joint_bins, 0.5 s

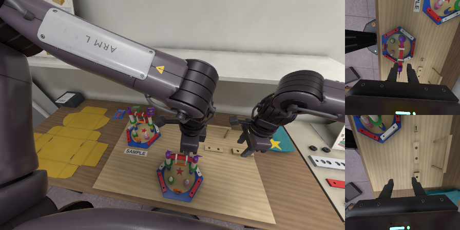R joints 121 57 -113 123 -84 16 64, 400 -235 190, -1 0 -100, 100 0 -1, 50. L joints 134 13 -107 120 -62 33 -71, 337 -10 238, 0 0 -100, 100 0 0, 23. Torso joints 689. Base. Camera 134 9 620, 68 11 -73, 16 -99 0

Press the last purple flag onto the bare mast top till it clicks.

128 129 128 128 128 128 127 115 148 198 87 161 119 121 73 117 128 128 128 128
